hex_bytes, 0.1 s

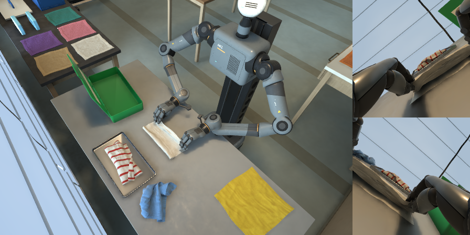R -75 1070 783, -50 74 -44, -56 -67 -49, 0, tips 11 43 122, 24 47 124, 6 54 128, -13 48 121. L 62 1068 625, -55 74 -38, 60 67 44, 0, tips 13 -43 123, 24 -48 124, 6 -51 126, -13 -48 120. Base. Camera 1106, 2 80 60, 100 -3 0

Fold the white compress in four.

8027D87FE7F67FF800FFF8008008008008008008008008008008008007FD8248038168017FFFFF800800800800800800800800800800800800800800800
